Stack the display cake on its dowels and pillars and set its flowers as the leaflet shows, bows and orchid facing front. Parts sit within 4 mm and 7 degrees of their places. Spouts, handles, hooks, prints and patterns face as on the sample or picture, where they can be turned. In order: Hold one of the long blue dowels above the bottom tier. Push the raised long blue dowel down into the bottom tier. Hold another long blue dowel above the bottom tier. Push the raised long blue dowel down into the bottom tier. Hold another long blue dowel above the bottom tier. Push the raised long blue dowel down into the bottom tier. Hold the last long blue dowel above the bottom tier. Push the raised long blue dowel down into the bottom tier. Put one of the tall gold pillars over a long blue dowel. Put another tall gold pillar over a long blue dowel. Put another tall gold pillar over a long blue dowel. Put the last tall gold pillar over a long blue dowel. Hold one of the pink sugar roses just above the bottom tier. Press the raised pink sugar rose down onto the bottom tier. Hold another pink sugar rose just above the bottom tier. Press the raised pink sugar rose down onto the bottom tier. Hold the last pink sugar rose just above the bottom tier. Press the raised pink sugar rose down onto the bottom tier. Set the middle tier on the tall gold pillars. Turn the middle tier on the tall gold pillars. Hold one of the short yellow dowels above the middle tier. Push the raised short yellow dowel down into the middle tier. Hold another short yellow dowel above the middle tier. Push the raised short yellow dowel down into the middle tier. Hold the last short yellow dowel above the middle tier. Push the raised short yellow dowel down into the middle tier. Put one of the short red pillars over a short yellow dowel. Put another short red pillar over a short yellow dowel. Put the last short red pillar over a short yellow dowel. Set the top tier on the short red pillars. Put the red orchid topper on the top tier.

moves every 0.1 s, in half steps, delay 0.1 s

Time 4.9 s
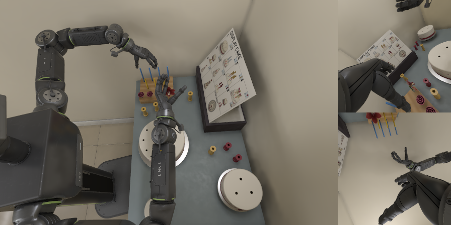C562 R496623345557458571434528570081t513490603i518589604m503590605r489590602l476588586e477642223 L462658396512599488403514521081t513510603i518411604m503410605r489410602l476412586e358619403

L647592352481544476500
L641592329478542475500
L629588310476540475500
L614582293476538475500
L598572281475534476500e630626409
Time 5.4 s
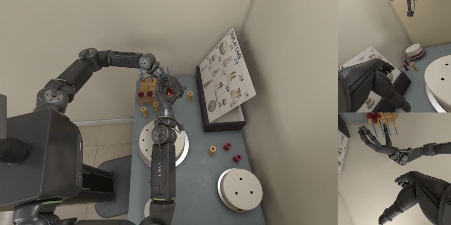C562 R496623345557458571434528570081t513490603i518589604m503590605r489590602l476588586e477642223 L493677362520592467418534547081t513510603i518411604m503410605r489410602l476412586e390645403

L581562273475530478500e615620393
L564550270474528480500e601610380
L546538275476524482500e585594376
L531524286476522482500
L518514299479518483500
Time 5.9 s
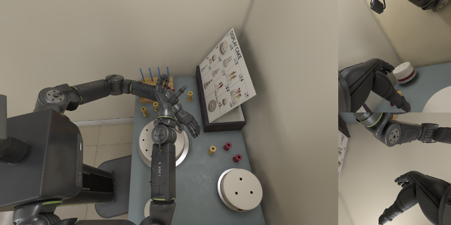C562 R496623345557458571434528570081t513490603i518589604m503590605r489590602l476588586e477642223 L509689315523581446436554555081t513510603i518411604m503410605r489410602l476412586e415669381

L509504319482516486500
L501498342484512488500
L496492368485510492500
L494492398488508493500e515524427
L496494428e508516448
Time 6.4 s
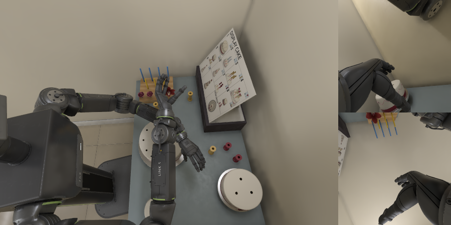C562 R496623345557458571434528570081t513490603i518589604m503590605r489590602l476588586e477642224 L511690280524571434448567553081t513510603i518411604m503410605r489410602l476412586e425680359

L496496457497502497500
hold
hold
L499498496500500500500
hold
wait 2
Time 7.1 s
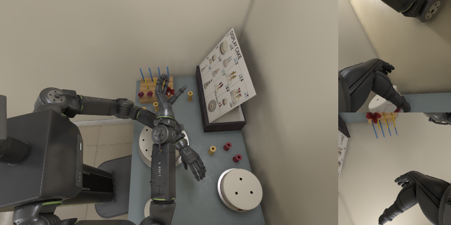C562 R496623345557458571434528570081t513490603i518589604m503590605r489590602l476588586e477642224 L511689273524569432450569552081t513510603i518411604m503410605r489410602l476412586e426682352

hold
L498498492
hold
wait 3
B502508500
B504521500
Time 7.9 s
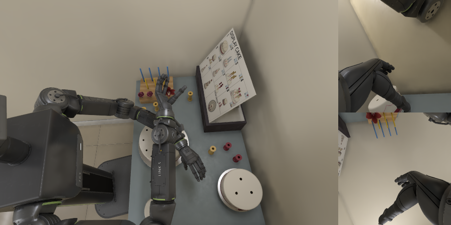C562 R496623345557458571434528570081t513490603i518589604m503590605r489590602l476588586e477642224 L511689273524569431450569552081t513510603i518411604m503410605r489410602l476412586e427682352

B508537500
B510549500
B511555500
R496500509500500500500 B511553500
B509545500
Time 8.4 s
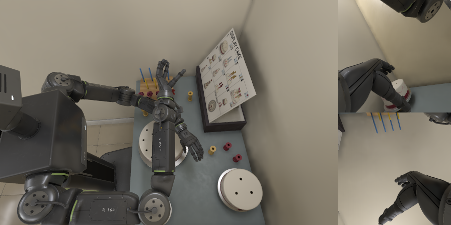C562 R496624368557458571434528570081t513490603i518589604m503590605r489590602l476588586e477642244 L510689296524569431450569552081t513510603i518411604m503410605r489410602l476412586e426682372

B507532500
B503516500
hold
hold
hold
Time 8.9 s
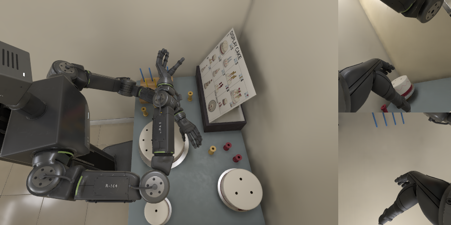C562 R496623378557457570434527570081t513490603i518589604m503590605r489590602l476588586e476643257 L510689306523569432450569552081t513510603i518411604m503410605r489410602l476412586e426682386

hold
R498500507
hold
hold
hold
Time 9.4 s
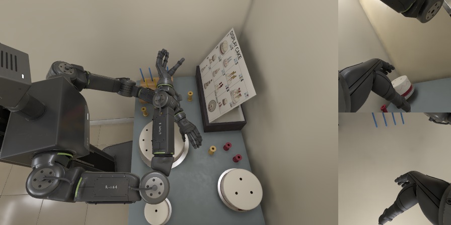C562 R496623378557457570434527570081t513490603i518589604m503590605r489590602l476588586e476642258 L510689306523569431450569552081t513510603i518411604m503410605r489410602l476412586e426682386

R498496499 L498496499
R498488501e499492502 L498488501e501488498
R498474501e499478502 L498472501e501474498
R496456499e501462502 L498456499e501458498
R496442499e501448502 L498442499e504448499
